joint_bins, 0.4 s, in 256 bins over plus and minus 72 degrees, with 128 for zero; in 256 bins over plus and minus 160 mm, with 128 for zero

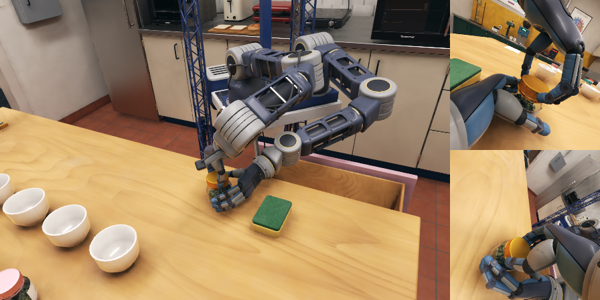R joints -11 78 -85 67 42 104 109, 664 -379 976, 0 0 -100, -98 -18 0, 45, tips 20 11 104, 16 69 105, 2 68 105, -11 61 102. L joints 6 97 81 90 9 -14 -24, 661 -382 937, -33 -90 -28, -94 34 0, 81, tips 13 11 103, 18 -90 104, 4 -90 105, -10 -90 102. Torso joints 543. Camera 1257 -499 1456, -81 20 -56, 29 96 -7

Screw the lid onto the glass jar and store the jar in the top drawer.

128 128 128 128 128 128 128 96 127 128 128 128 128 128 128 127 128 128 127 128 128 128 128 128 128 128 128 255 128 128 128 128 129 129 128 128 128 128 128 128 128
